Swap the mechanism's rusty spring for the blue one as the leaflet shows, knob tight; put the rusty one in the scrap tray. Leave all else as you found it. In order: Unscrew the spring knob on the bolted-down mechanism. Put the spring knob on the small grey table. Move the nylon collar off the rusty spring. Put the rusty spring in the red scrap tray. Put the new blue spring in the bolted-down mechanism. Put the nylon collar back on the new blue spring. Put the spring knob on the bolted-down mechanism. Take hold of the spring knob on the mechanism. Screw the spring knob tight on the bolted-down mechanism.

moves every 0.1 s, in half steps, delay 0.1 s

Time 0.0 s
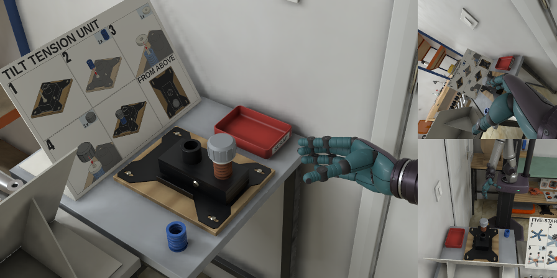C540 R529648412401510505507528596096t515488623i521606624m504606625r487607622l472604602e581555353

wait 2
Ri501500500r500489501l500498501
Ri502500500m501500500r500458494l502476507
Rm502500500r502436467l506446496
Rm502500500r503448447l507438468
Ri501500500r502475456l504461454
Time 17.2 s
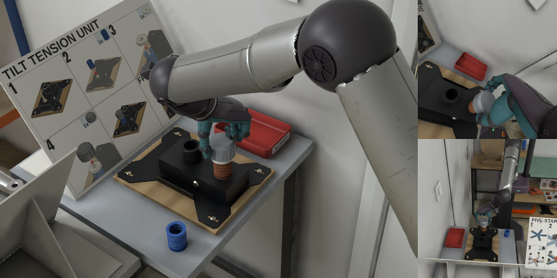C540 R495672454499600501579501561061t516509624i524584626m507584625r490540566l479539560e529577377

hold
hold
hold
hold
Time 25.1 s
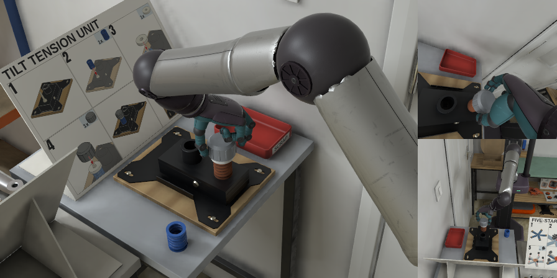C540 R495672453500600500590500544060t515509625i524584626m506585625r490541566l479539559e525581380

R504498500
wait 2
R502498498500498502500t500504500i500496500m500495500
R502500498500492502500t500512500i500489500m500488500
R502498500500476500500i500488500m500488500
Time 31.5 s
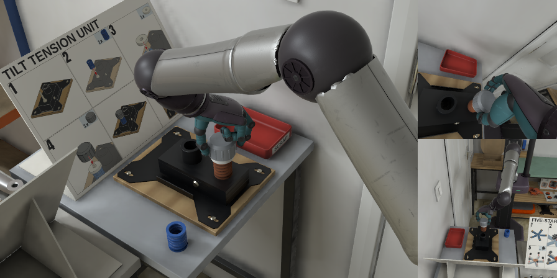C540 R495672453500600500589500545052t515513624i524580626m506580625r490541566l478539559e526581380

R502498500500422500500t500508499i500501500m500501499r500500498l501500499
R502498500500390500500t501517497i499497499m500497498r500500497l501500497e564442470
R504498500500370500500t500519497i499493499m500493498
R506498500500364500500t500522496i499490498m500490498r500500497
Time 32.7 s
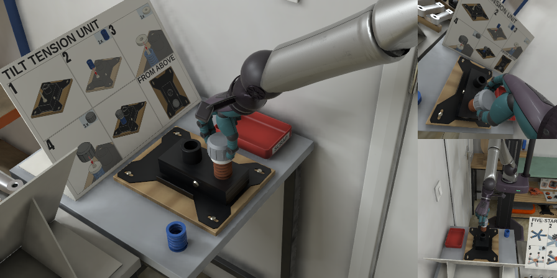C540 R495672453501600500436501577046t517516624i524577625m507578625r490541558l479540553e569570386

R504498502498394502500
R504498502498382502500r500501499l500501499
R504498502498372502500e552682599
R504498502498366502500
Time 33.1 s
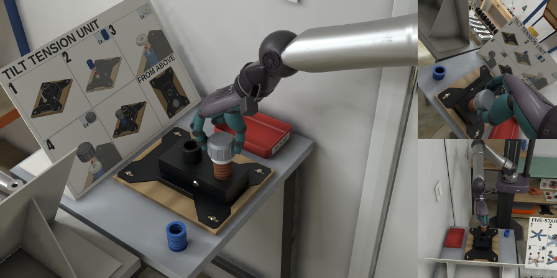C540 R495672453502600501403502525046t516516624i524576625m507577625r490542557l478541551e593592405

R502498502498362502500
R502498500498362502500
R502498500496388502500e398566534
R502498498496434500500
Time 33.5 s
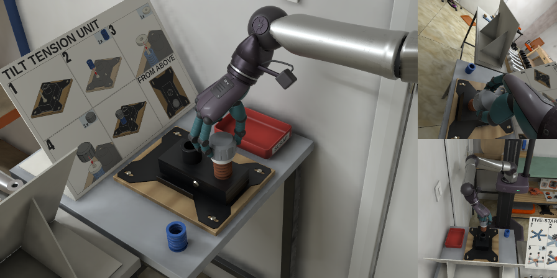C540 R495672453500600501415501447046t518516624i524577625m507577625r490542556l478542551e587616418

hold
hold
hold
Rt498520496r499501500
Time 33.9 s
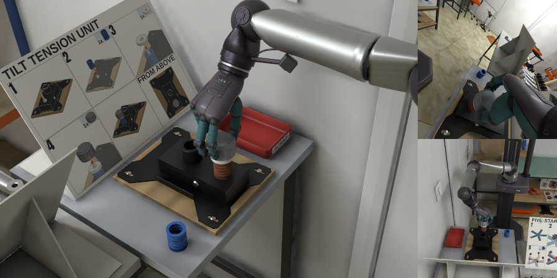C540 R495672453500600500434500425046t517516624i524577625m507578625r490542556l478542551e579620420

R500498498500502500500t499510499i500496500m500495499
R500498500500508500500t500499500i500501500m500501500r500499500
R500498500500524500500t500498500i500502500m500502500r501499500
R500500500500546500500t500496500i500504500m500504500
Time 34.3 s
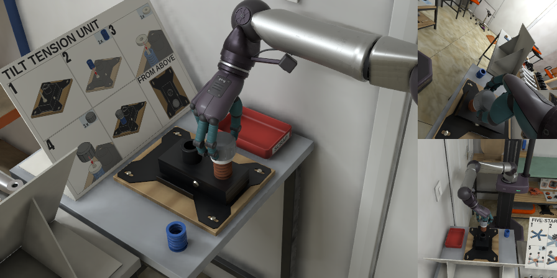C540 R495672453500600500432500427049t517515625i524578625m507579625r490542556l478542551e579620420

R500500498500580500500t500494500i500506500m500506500r500499502l500499502e579468480
R500498498502610500500t499495500i500506500r500499504l500499503
R502496498502628502500i500503500m500502500l501498506
R502496498502634502500t499499500r500499506l500499504
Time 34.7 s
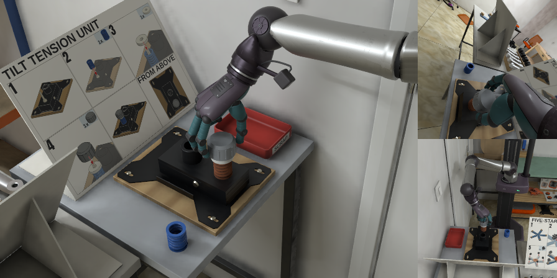C540 R495672453501600500405501468060t516509625i524584625m507585625r491541559l478541553e590614417

R502498496500632504500t499500500
R500500496500626502500r499500504l500500502
R500500496502614502500r500500502e388338390
R500496498502602502500r500500502
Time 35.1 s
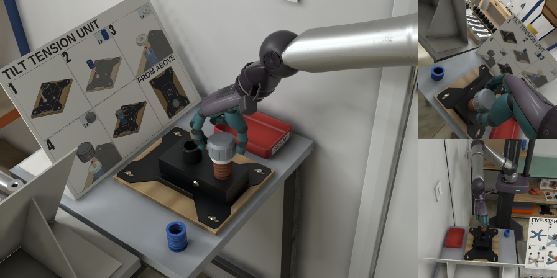C540 R495673453502600499410502544060t515509625i524584625m507584625r490540564l478540557e592589403

R502494498502592502500l500500501
R504492500502590502500l500500501
R502490500504588502500
R502490502504590500500l501499501
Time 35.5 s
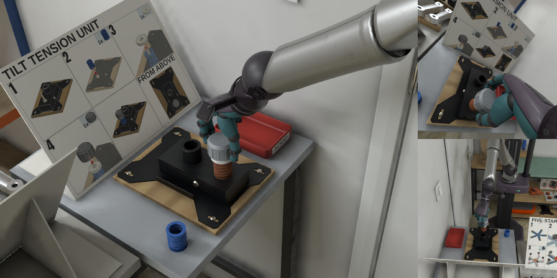C540 R495673453500600498448502585060t515509625i524584625m507584625r490540566l478540558e567569385

R502490502504598500500e391494442
R502492502502614500500
R502494502502628498500
R500496500502636498500
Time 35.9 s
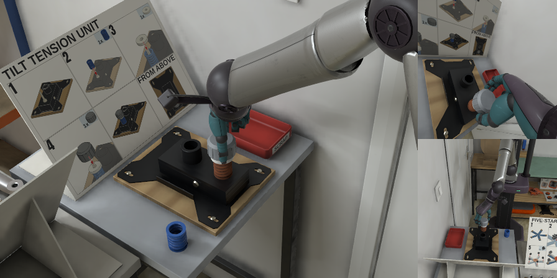C540 R496672453499600499507501600060t515509625i524584625m507584625r490540566l479539559e547566374

R500498498502638498500
R500498496500638498500e412574539
R502498494500618498500
R502498494498574498500
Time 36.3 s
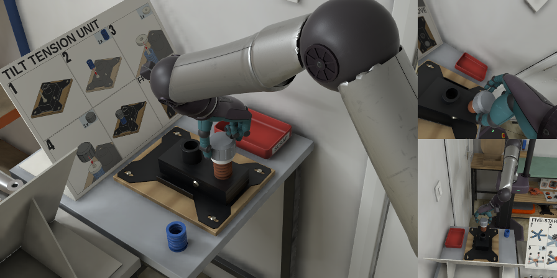C540 R495672454499600501583501556060t515509625i524584625m507584625r490540566l479539559e528578378

hold
hold
R500500498500502498500
R500500500
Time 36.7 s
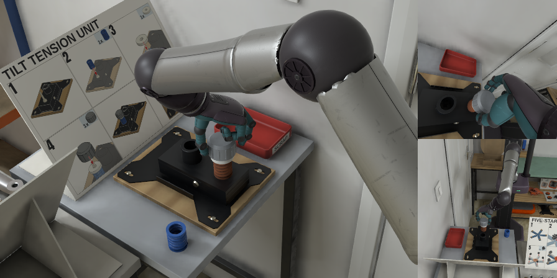C540 R496672453500600500590500544060t515509625i524584625m507584625r490540566l479539559e526581380

hold
hold
R502498500500496500500t500510500i500489500m500489500
R502498500500490500500t500512500i500488500m500488500
R502498500500476500500t500511500i500489500
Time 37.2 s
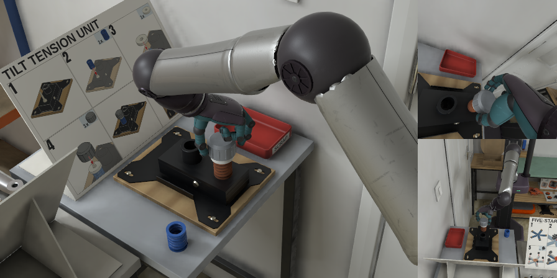C540 R495672453500600500590500544057t515510625i524582625m507582625r490540566l479539559e526581380

R502498500500456502500t500503499i499501500m499500499
R502498500500422502500t500512498i499498499m499498498r500500498l500501498
R502498500500390500500t501519496i499494498m500494497r500500497e566440470
R502498500500370500500t501519497i499492499m500493498l501500497
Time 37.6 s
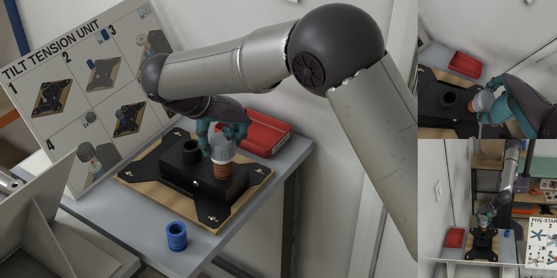C540 R495672453500600500577500564049t515514624i524578625m506578625r490540566l479539559e529577377

R502498500500364500500t501521496i499490499m500490498r500500497l501500498
R502496500500368500500r500500497l501500498
R502498498500374500500l500500498
R502498498500386502500t500521496r500500497l500500498e611490542
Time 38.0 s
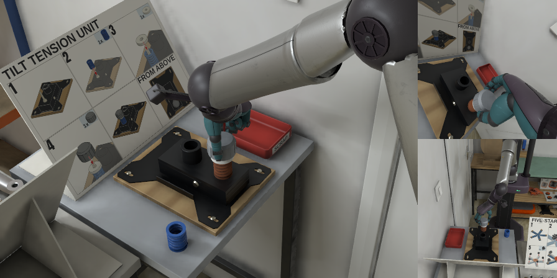C540 R495672453501600499508501600046t516515624i524577625m506577625r491540562l479540556e544567373

R502500498502398502500l500500498
R502500500500408502500
R502500500500410502500t500520497i499489499r499501498l500501498
R502500500498406502500e671596617
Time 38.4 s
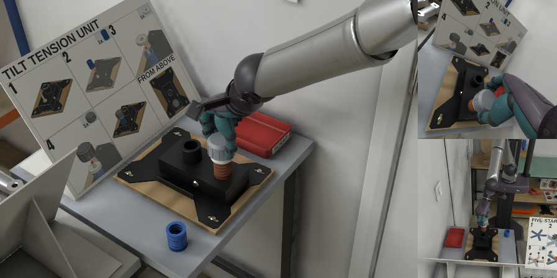C540 R495672453501600500447501585046t515516624i524577625m506577625r491540559l479540553e563567382

R502498500498400502500
R502498500498390502500r500501498l500501499
R504498500498380502500
R504498500498372502500
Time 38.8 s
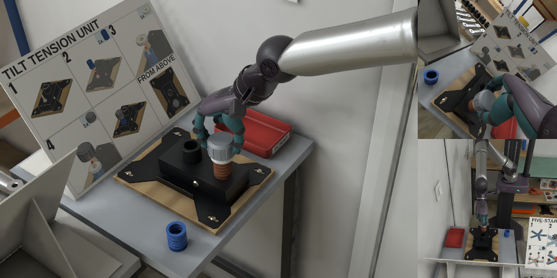C540 R495672453502600501408501540046t514515624i523576626m506576625r490541557l479541552e590586401

R504498500498366502500t501522496i499491498r500502499e485660583
R504498500498362500500
R504498500496362500500
R502498498496392500500
